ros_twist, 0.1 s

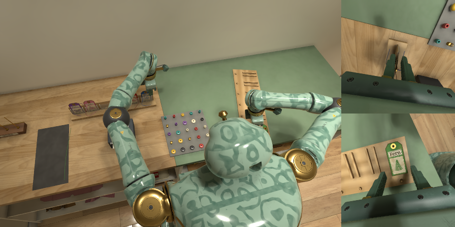R 374 -318 70, -10 -29 -95, -95 31 0, 59. L 658 136 106, 0 0 -100, -100 4 0, 15. Base. Camera 28 221 964, 48 -15 -86, -26 -97 2

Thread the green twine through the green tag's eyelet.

right_twist: {linear: {x: 0.000, y: 0.000, z: 0.000}, angular: {x: 0.00, y: 0.00, z: 0.00}}
right_gripper: {position: 0.059}
left_twist: {linear: {x: 0.003, y: -0.002, z: 0.085}, angular: {x: 0.00, y: 0.00, z: 0.00}}
left_gripper: {position: 0.015}
cmd_vel: {linear: {x: 0.000, y: 0.000}, angular: {z: 0.00}}
